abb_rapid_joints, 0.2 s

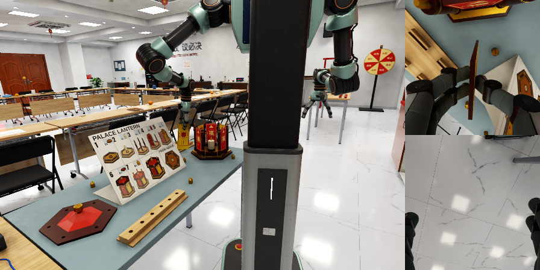R joints 7 14 94 15 -100 -89, 453 -319 969, 0 0 -100, 0 100 0, 126, tips 0 -75 146, 12 74 147, -12 74 147. L joints -36 51 114 36 -74 49, 255 438 943, -2 12 -99, -89 -46 -4, 0, tips 0 9 145, 12 -8 146, -12 -7 147. Torso joints 932. Base. Camera -953 110 1249, 95 17 -28, 17 -98 -3
T_ROB_R: MoveAbsJ [6.8,14.4,93.6,14.6,-100.3,-89.1], vmax, fine, tool0;
T_ROB_R: g_MoveTo 126.1;
T_ROB_R: Set_thumb [0.0,-74.9,145.6];
T_ROB_R: Set_index [11.5,73.6,146.7];
T_ROB_R: Set_middle [-11.5,73.6,146.7];
T_ROB_L: MoveAbsJ [-35.8,51.1,113.9,35.5,-74.2,48.8], vmax, fine, tool0;
T_ROB_L: g_MoveTo 0.0;
T_ROB_L: Set_thumb [0.0,9.2,145.0];
T_ROB_L: Set_index [11.5,-7.7,146.2];
T_ROB_L: Set_middle [-11.5,-7.5,146.7];
Set_torso [931.6];
Set_base [0.0,0.0,0.0];

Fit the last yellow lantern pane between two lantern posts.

T_ROB_L: MoveAbsJ [-40.5,44.9,123.0,27.4,-78.2,44.5], vmax, fine, tool0;
T_ROB_L: Set_thumb [0.0,-3.8,138.6];
T_ROB_L: Set_index [11.5,2.0,142.3];
T_ROB_L: Set_middle [-11.5,3.2,142.1];
Set_base [0.1,-0.1,0.0];
